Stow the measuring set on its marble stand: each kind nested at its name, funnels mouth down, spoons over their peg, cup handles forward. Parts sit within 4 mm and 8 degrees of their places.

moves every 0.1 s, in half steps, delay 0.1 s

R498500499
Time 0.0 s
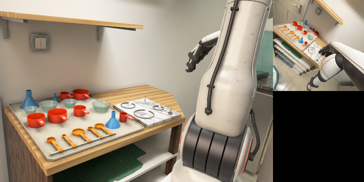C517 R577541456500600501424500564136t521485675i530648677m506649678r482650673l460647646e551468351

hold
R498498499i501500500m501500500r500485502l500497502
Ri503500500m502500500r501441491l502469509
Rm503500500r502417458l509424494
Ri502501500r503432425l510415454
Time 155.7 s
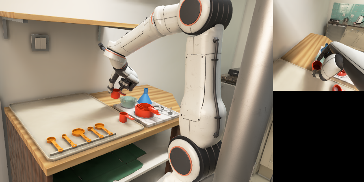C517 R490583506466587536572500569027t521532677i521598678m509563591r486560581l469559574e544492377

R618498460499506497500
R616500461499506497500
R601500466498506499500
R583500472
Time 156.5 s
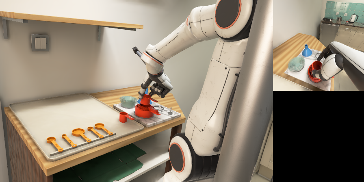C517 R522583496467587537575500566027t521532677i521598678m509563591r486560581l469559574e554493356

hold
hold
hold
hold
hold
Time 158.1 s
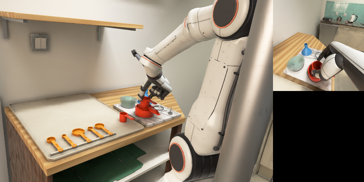C517 R521587496469588537575499566027t522532677i521598678m509563591r486560581l469559574e553493358

R501520498502502501500
R500510500
hold
R501502498
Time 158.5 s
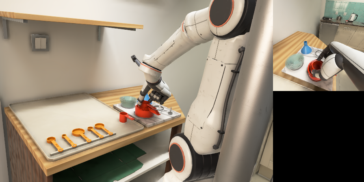C517 R522592496469587538576499565027t522532677i521598678m509563591r486560581l469559574e552492361

Rt500508498
hold
R500498500t500506499i501494499
Rt500502500i500498500
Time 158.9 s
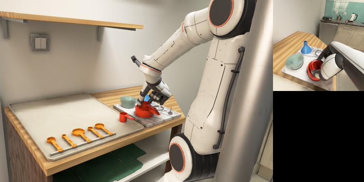C517 R522592496469587538576499565027t522532677i521598678m509563591r486560581l469559574e552492360

Rt500500501i500501500
Rt500499500i500501500
Rt500498500i500502500
Rt500498500i500502500
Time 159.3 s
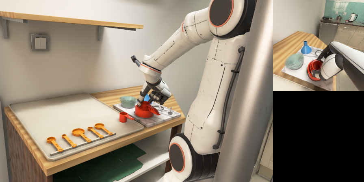C517 R522592496469587538576499565030t522531677i521600678m509563591r486560581l469559574e552492360

Rt500496500i500505500m500500502r500499502l500499502
Rt500498500m500499508
Rt500499499m500499510r501496505l501497505
Rm499500508r500499508l501498505
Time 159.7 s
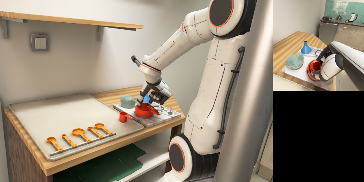C517 R522592496469587538576499565035t522527677i521605678m509562597r486559584l469558576e552492360

Rm499500506r500499507l500499503
R500498500r500501505l501500502
R500496500m500500503r500500503l501500502
Rl501500502
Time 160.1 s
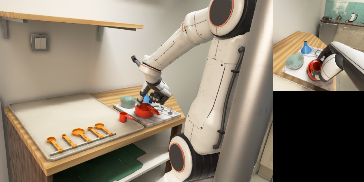C517 R522592496469587538576499565035t522528676i521606678m509562604r486557592l470556581e552492360

R500496500r500500502l500500503
R500492500
R500490500
R499488497
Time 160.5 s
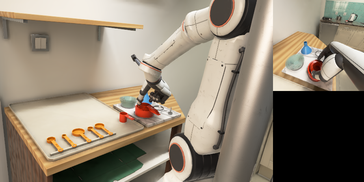C517 R522591496469587538576499565035t522528676i521606678m509562605r486557594l469556584e552492360

R499486497
R500490496497506498500
R501496491496516495500
R498498483491530492500
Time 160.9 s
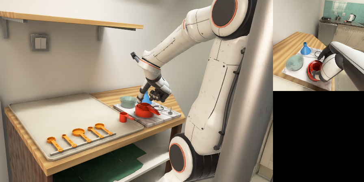C517 R522589495471588537578499563035t522528676i521606678m509562605r486557594l469556584e553493359

R497498473486542492500
R495498469482552492500
R496500467477560491500
R495500469476562493500
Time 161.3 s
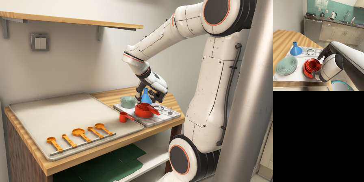C517 R522588488491594534596499528035t522528676i521606678m509562605r486557594l469556584e548492371

R495500469474562496500
R493502473474562501500
R491502476473562503500
R491502481475562504500
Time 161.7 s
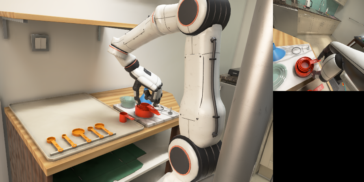C517 R521588482502598520599500488035t522528676i521606678m509562605r486557594l469556584e540493383

R490502482477562507500
R488502486478562510500
R487500487479562513500
R484502491479562516500
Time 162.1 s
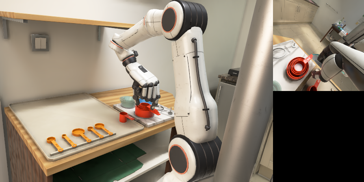C517 R519588477502600503583500445035t522528676i521606678m509562605r486557594l469556584e533498399

R482502494483562518500
R479502497486562520500
R478500498487562522500
R475500499490562524500
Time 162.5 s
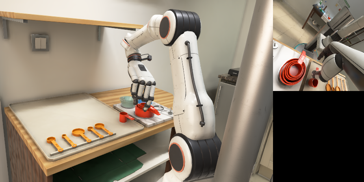C517 R513589475488599493549500413035t522528676i521606678m509562605r486557594l469556584e533503410

R471500502493562524500
R468500502496562526500
R467500504498562527500
R466500503504562525500
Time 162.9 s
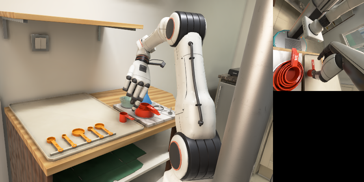C517 R504589477467595499500499400035t522528676i521606678m509562605r486557594l469556584e540503412

R466504503505558524500
R470514503506550522500
R479522504506538517500
R488520500506524510500
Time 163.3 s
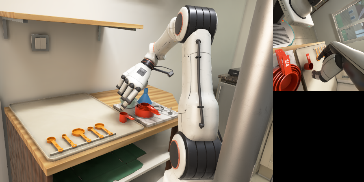C517 R497592479458589516464499407035t522528676i521606678m509562605r486557594l469556584e544499405

R495512497506510506500
R498506499504504505500
hold
R503500499500500500500
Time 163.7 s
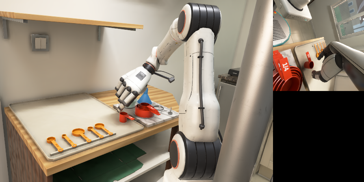C517 R496594479456588520459500409035t522528676i521606678m509562605r486557594l469556584e544498403

hold
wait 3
R501500498t500501500i500497499
R501506498t500505500i500494499m500500498r500500498l501500499
R502516497t500502500i500498500m500500501r500500499l501500500
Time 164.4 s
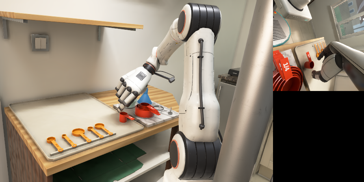C517 R496594479457588520459500409033t522528676i522604678m509562605r486557594l469556584e544498403

R502524497499502502500t500502500i500498500m500500501
R503526499t499500500i500501500r500500501l500500501
R503526499
R501518498
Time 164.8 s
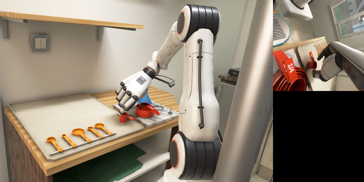C517 R496599479456588519458499409030t521531676i522602678m509562605r486557594l470556584e544499405

R499510497
hold
hold
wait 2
Rt500502500i499498500
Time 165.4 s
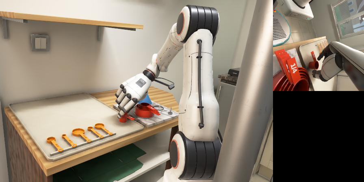C517 R496602479456588519458499409031t521531676i522603678m509562606r486557594l470556585e544499406

Rt500505500i499496500
hold
Rt500504500i500495500
Rt500503500i500495500
Rt500503500i500495500
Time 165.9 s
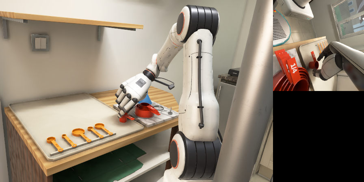C517 R496602479456588519458499409023t521536676i521599678m509562605r486557594l470556585e544499406

Rt500504500i500495500
Rt500504500i500495500
Rt500499500i500495500
Rt500502499i500497499m500500499r500500499l500500499
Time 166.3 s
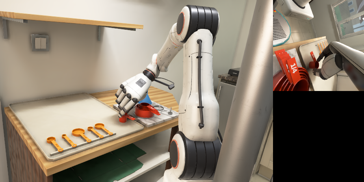C517 R496602479456588519458499409018t521539677i522594679m509562605r486557594l470556585e544499406

Rt501506498i501494498m500500496r500500496l501500496
Ri501496499m500499495
Rt500507499i500495499m500500495r500500496l501501496
Rm500500495r500500496l501501496
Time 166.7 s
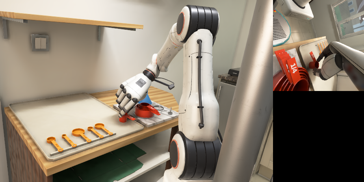C517 R496602479456588519458499409017t522539676i522593678m509561601r486557590l470556581e544499406

Rm500500496r500500496
Rt501506499m500500496r499501496l500501497
Ri501494499m500500496r499501496l500501497
R501496498
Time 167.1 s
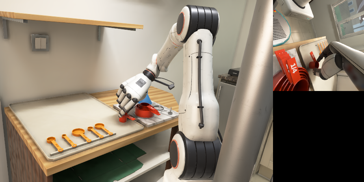C517 R496602479456588519458499409017t521539676i521593678m509562596r486557585l470557577e544499406

R503488499m500501497r500502498l500501498
R505474503
R520446514500502500500
R540424526498504499500m500501499r499501499
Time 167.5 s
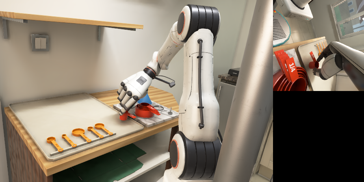C517 R497598480456588520458499409018t522539676i522593678m509563592r486559583l469559574e545499405

R566418546497508498500
R584428559495510497500
R586458562495510497500
R575488553495510497500
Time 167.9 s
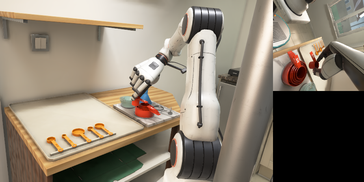C517 R512582490458589520453498412018t522539676i522593678m509563591r485560582l469559574e548500407

R547504535
R527506518499504497500
hold
R503500499
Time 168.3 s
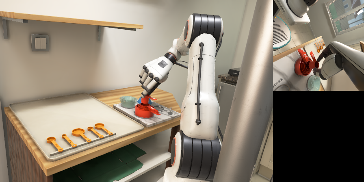C517 R521582497460589519450496414018t522539676i522593678m509563591r485560582l469559574e552503414

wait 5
R499498497
hold
hold
hold
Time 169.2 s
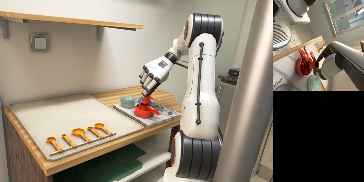C517 R521582497460590520449497414018t522539676i522593678m509563591r485560582l469559574e552503414

R500500496
R500504496
R500516496
R499526497
R499532497
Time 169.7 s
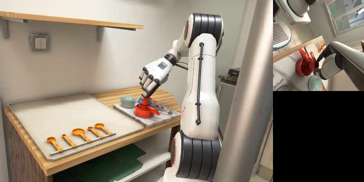C517 R521586496460590520449497414018t522539676i522593678m509563591r485560582l469559574e552504414

R499530497
R501520498
R501508498
hold
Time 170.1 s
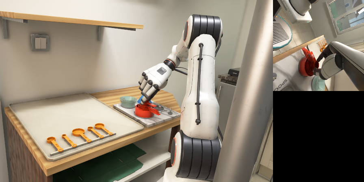C517 R521590496460590520449497414018t522539676i522593678m509563591r485560582l469559574e552504415

R499500497
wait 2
Rt500504499i500495499
Rt500501500i500498500
Rt500499500i500501500
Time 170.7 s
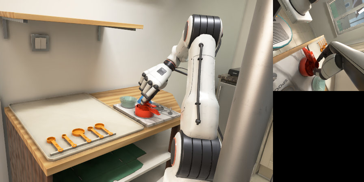C517 R521591496460590520449497414018t521539676i521593678m509563591r485560582l469559574e552504415

Rt500499500i500501500
Rt500498500i500502500
Rt500498500i500502500
Rt500496500i500505500m500499502r500499502l500499502
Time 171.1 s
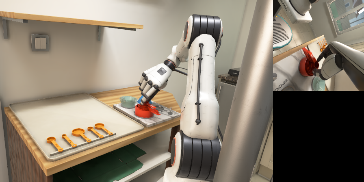C517 R521591496460590520449497414022t521537677i522596679m509563591r485560582l469559574e552504415

Rm500497505r500498506l500500504
Rm500499510r500499506l501498507
Rm500500509r500500505
Rm500500504r500501504l500499502
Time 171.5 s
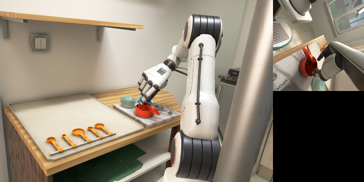C517 R521591496460590520449497414026t521534677i522600679m509561601r485558589l469557581e552504415

R501496498m499500503r500500503l500500502
Rm499500503r500500503l500500502
R499494497
R499494497m500501502r500499502l501499502
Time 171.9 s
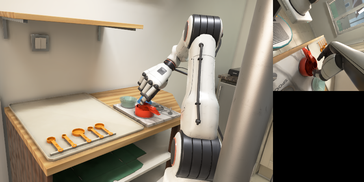C517 R521590496460590520449497414026t521533677i522601679m509561604r486558592l469556583e552504415

R499492497
R499488497
R494472494
R489458491
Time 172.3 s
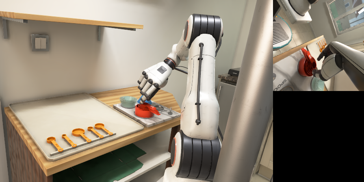C517 R521587496460590520449497414027t521533677i522601679m509562605r486557594l470555584e552503414

R488464488
R492482490
hold
R499496497
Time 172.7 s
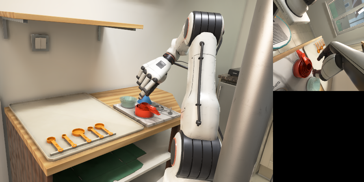C517 R519582494460590520449497414027t521533677i522601679m509562605r486557594l470555584e551502412

hold
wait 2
Rt500494501i499506501
Rt500480503i499521502
Rt501469502i500532501
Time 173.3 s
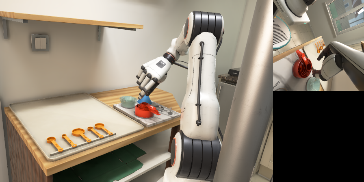C517 R519582494460590520449497414033t521530677i521605679m509562605r486557594l470555584e551502412

Rt500460497i500538496
Rt500471496
hold
Rt500495499
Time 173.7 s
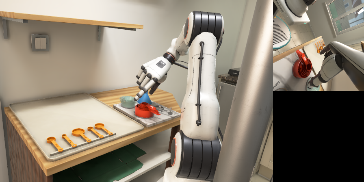C517 R519582494460590520449497414097t521486676i521647677m509562605r486557594l470555584e551502412

hold
hold
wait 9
R498498496500496500500t500507502i500488502
R494498494498492499500t500513502i500483502
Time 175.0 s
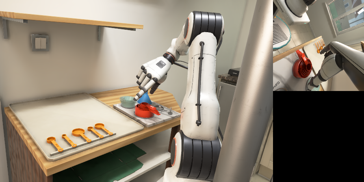C517 R519582494460590519450497413096t521486676i521644677m509562605r486557594l470555584e551502412

R488500488498482499500t500514501i500485501
R479504481498470496500i500489500
R468518472497456494500i500489500
R457536466496442491500i500489500
